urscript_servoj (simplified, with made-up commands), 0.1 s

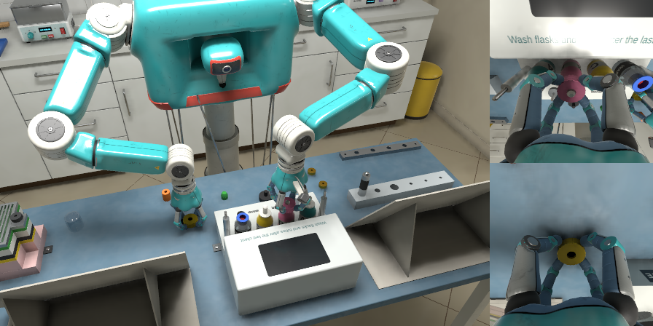R joints 52 41 -85 109 56 -74 39, 328 -158 14, -1 1 -100, 71 70 0, 41, tips 0 -28 122, 27 0 122, 0 27 122, -26 0 122. L joints 75 31 -81 89 -100 78 28, 446 83 131, -1 -1 -100, 71 -71 0, 33, tips 0 23 121, 23 0 121, 0 -23 121, -23 0 121. Torso joints 590. Base. Camera 1069 -171 838, -74 18 -65, 25 97 -2
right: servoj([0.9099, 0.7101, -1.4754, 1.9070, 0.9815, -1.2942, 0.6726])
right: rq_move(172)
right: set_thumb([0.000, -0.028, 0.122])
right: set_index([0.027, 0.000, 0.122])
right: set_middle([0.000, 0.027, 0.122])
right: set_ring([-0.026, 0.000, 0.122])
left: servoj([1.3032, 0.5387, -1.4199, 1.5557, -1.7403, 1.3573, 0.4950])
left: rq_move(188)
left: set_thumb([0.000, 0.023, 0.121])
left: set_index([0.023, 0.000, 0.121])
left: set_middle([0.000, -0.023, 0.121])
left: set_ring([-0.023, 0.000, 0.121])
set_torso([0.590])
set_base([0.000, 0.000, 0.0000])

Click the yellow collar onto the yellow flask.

right: servoj([0.9112, 0.7116, -1.4743, 1.9068, 0.9836, -1.2939, 0.6712])
right: rq_move(191)
right: set_thumb([0.000, -0.021, 0.121])
right: set_index([0.019, 0.000, 0.120])
right: set_middle([0.000, 0.019, 0.120])
right: set_ring([-0.018, 0.000, 0.120])
left: servoj([1.2827, 0.5255, -1.4339, 1.5358, -1.7615, 1.3359, 0.4892])
left: rq_move(219)
left: set_thumb([0.000, -0.004, 0.104])
left: set_index([-0.015, 0.000, 0.094])
left: set_middle([0.000, 0.014, 0.094])
left: set_ring([0.015, 0.000, 0.093])
